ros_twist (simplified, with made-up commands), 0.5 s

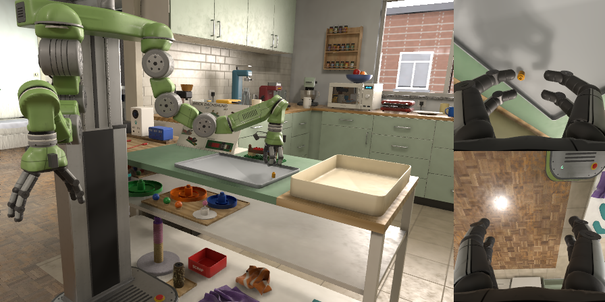R 353 -394 96, 0 0 -100, 0 100 0, 126, tips 18 -74 147, 18 74 147, -18 74 147, -18 -74 147. L 474 475 52, -2 -3 -100, -69 72 0, 41, tips 18 29 131, 18 -28 131, -18 -28 131, -18 28 131. Base. Camera 1162 -743 407, -59 78 -21, 79 61 3

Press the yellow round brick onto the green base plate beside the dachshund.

right_twist: {linear: {x: 0.000, y: 0.000, z: 0.000}, angular: {x: 0.00, y: 0.00, z: 0.00}}
right_gripper: {position: 0.126}
right_thumb: {thumb_x: 0.000, thumb_y: 0.000, thumb_z: 0.000}
right_index: {index_x: 0.000, index_y: 0.000, index_z: 0.000}
right_middle: {middle_x: 0.000, middle_y: 0.000, middle_z: 0.000}
right_ring: {ring_x: 0.000, ring_y: 0.000, ring_z: 0.000}
left_twist: {linear: {x: 0.012, y: -0.030, z: -0.028}, angular: {x: 0.00, y: 0.03, z: 0.09}}
left_gripper: {position: 0.041}
left_thumb: {thumb_x: 0.000, thumb_y: 0.000, thumb_z: 0.000}
left_index: {index_x: 0.000, index_y: 0.000, index_z: 0.000}
left_middle: {middle_x: 0.000, middle_y: 0.000, middle_z: 0.000}
left_ring: {ring_x: 0.000, ring_y: 0.000, ring_z: 0.000}
cmd_vel: {linear: {x: 0.000, y: 0.000}, angular: {z: 0.000}}
